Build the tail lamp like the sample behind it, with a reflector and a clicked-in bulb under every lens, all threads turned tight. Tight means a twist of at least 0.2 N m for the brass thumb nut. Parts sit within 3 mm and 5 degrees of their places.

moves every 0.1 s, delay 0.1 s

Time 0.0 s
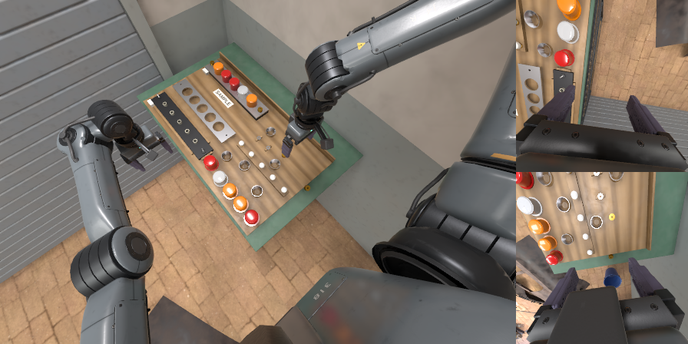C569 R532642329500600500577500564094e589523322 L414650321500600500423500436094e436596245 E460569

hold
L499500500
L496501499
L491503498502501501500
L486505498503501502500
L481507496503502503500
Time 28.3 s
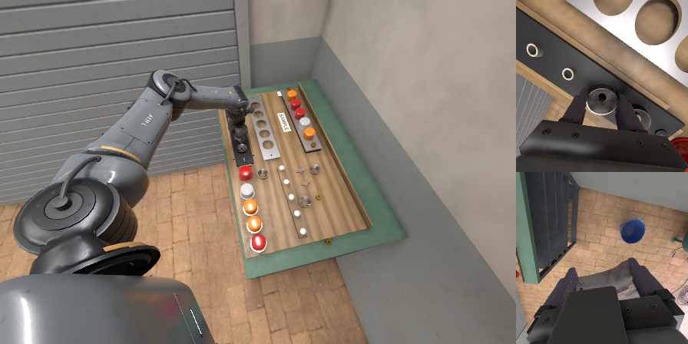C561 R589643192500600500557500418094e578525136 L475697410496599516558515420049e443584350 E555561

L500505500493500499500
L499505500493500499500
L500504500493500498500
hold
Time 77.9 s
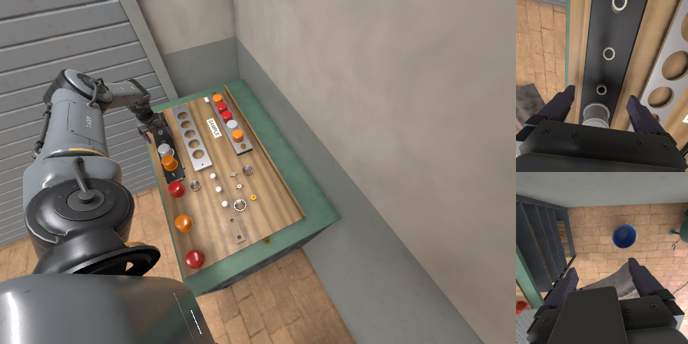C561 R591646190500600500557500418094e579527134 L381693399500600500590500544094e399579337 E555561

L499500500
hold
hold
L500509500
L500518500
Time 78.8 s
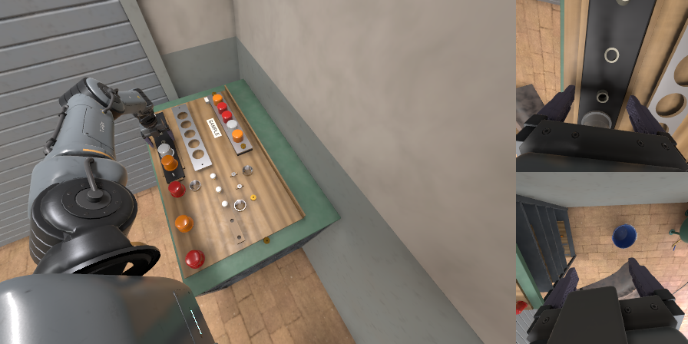C561 R590646190500600500557500418094e579527134 L380701399500600500590500544094e403586338 E555561

L501505500
hold
hold
L500500500500500500460
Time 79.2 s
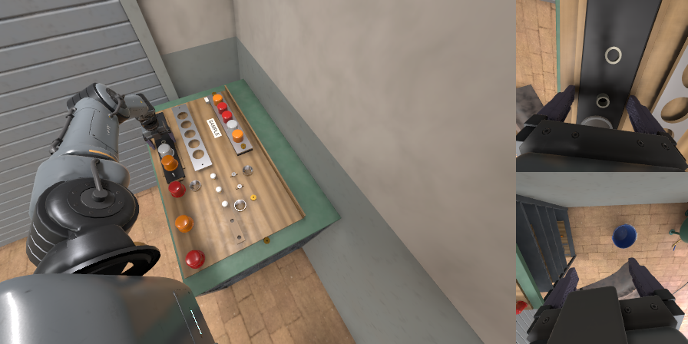C561 R591646190500600500557500418094e579527134 L380704399500600500590500544094e404588338 E555561

L500500500500500500460
L500501500500500500460
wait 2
L499501500500500500460
L499501499500500500490
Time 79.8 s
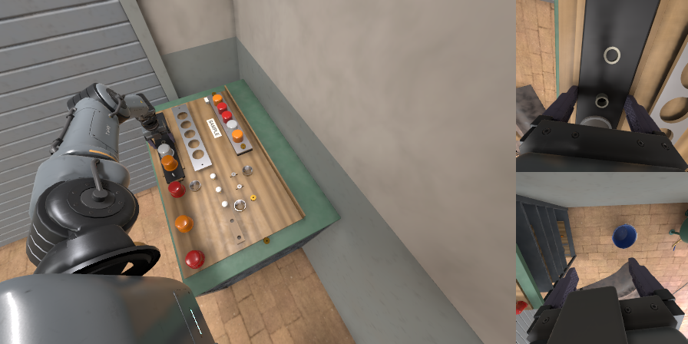C561 R591646190500600500557500418094e579527134 L380704399500600500590500544084e404588338 E555561

L499501499500500500490
L499501499500500500490
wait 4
L499493499
L499486500
L499481500
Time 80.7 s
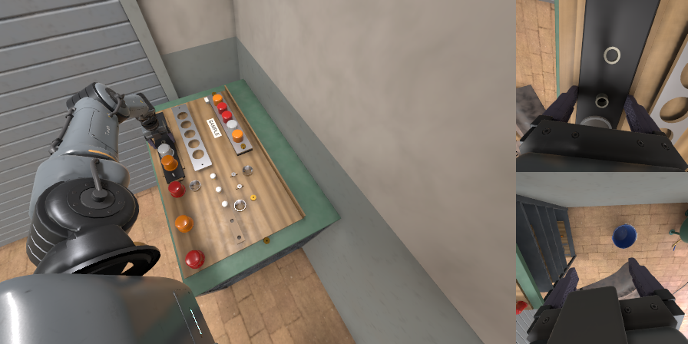C561 R591646190500600500557500418094e579527134 L381703399500600501590500544084e404587338 E555561

L498480500
L499481500
L500480500500499500500
L500487501500495500500
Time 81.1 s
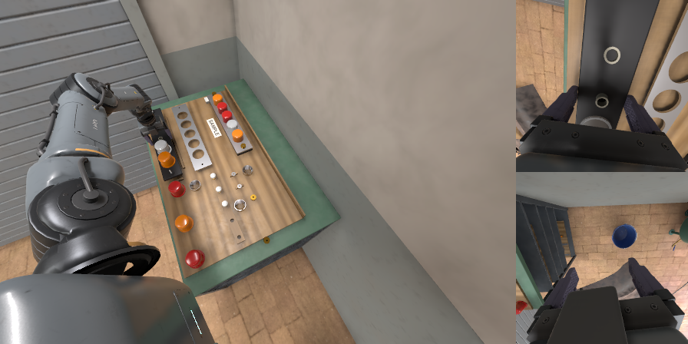C561 R591646190500600500557500418094e579527134 L380696399500600500590500544084e400581337 E555561

L500495502500491500500
L500498500499486500500
L500498500500481499500
L499498501500476499500
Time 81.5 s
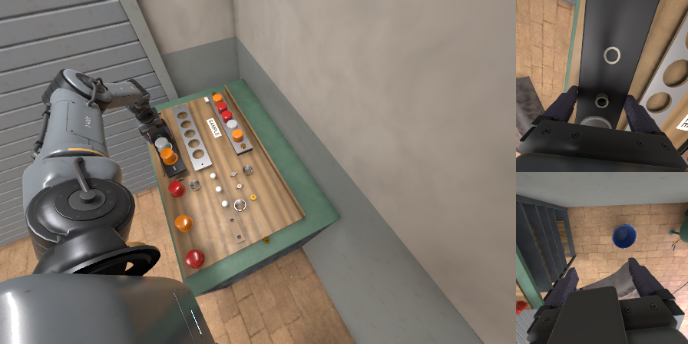C561 R591646189500600500557500418094e579527134 L380693399500600500583500556084e399579337 E555561

L499498501500473500500
L500498501500471500500
L500498501500471500500
L499497501499471500500
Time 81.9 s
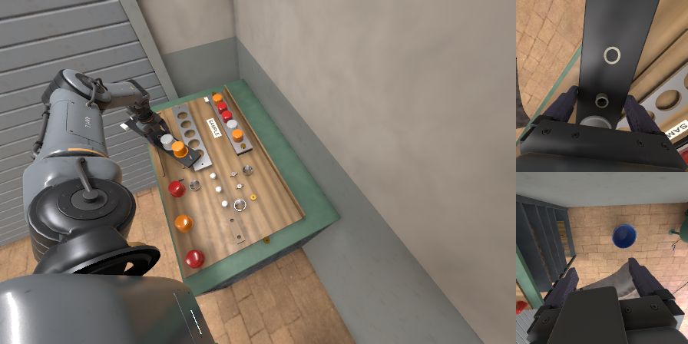C561 R591646190500600500557500418094e579527134 L381693399500600500552500586084e399579337 E555561

L499498501500471500500
L500498501500471500500
L499498500500471500500
L500497500500471499500
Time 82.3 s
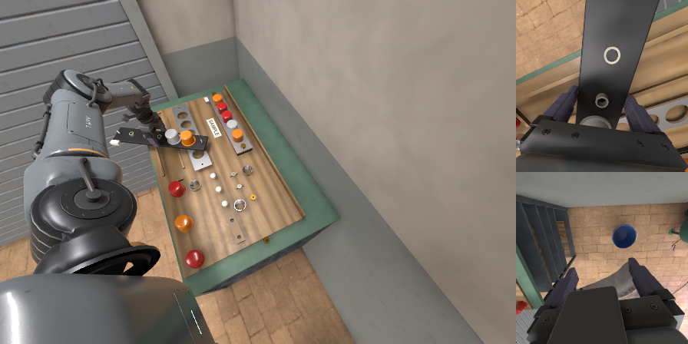C561 R591646190500600500557500418094e579527134 L380693399500600500507500600084e399580337 E555561

L499497501500471499500
L499498501500470500500
L500498501500470500500
L500498500500471500500
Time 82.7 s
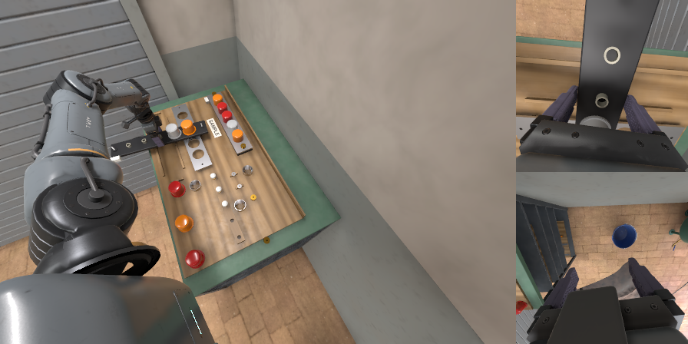C561 R591646190500600500557500418094e579527134 L380693399500600500459500591084e399580337 E555561

L499498501500471500500
L499497501500470500500
L500497501501470500500
L500498501501471500500
